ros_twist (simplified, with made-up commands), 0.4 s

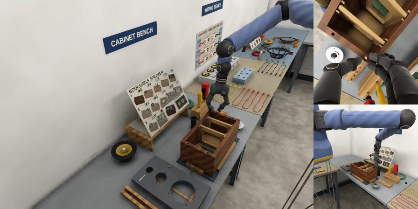R 587 -392 181, 4 7 -100, 93 36 6, 17, tips 0 -22 177, 15 18 178, -15 17 178. Base. Camera 437 629 890, 40 -73 -56, -90 -44 -6

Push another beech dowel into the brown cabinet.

twist: {linear: {x: 0.000, y: -0.001, z: 0.014}, angular: {x: 0.00, y: 0.00, z: 0.00}}
gripper: {position: 0.015}
thumb: {thumb_x: 0.000, thumb_y: 0.000, thumb_z: 0.000}
index: {index_x: 0.000, index_y: 0.000, index_z: 0.000}
middle: {middle_x: 0.000, middle_y: 0.003, middle_z: 0.000}
cmd_vel: {linear: {x: 0.000, y: 0.000}, angular: {z: 0.000}}
